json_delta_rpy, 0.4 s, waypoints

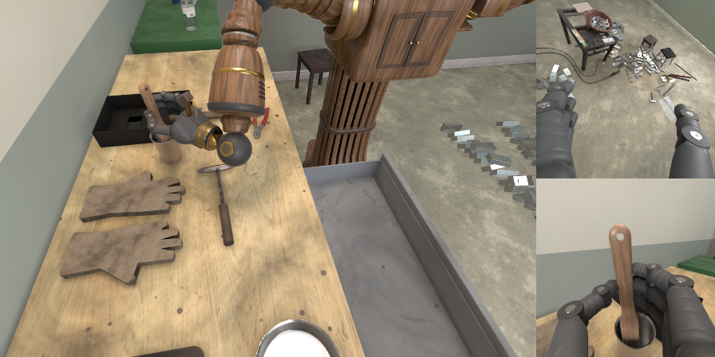R 366 -769 351, -64 -76 6, -76 65 10, 15, tips 0 -17 145, 23 16 146, 0 15 146, -23 15 146. L 453 628 584, 54 56 -63, 79 -60 15, 126, tips 0 76 145, 23 -74 147, 0 -74 147, -23 -74 147. Camera 959 -592 745, -65 11 -76, 16 99 1

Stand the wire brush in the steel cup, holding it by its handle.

{"right": {"position": {"x": 2.0, "y": 1.6, "z": 0.0}, "rotation": {"roll": 0.7, "pitch": 0.0, "yaw": -0.2}, "grip": 0.00, "thumb": {"thumb_x": 0.0, "thumb_y": 21.8, "thumb_z": -10.0}, "index": {"index_x": 0.0, "index_y": -13.8, "index_z": -5.8}, "middle": {"middle_x": 0.0, "middle_y": -11.3, "middle_z": -3.9}, "ring": {"ring_x": 0.0, "ring_y": -11.5, "ring_z": -4.4}}, "left": {"position": {"x": 0.1, "y": 0.6, "z": -0.5}}}
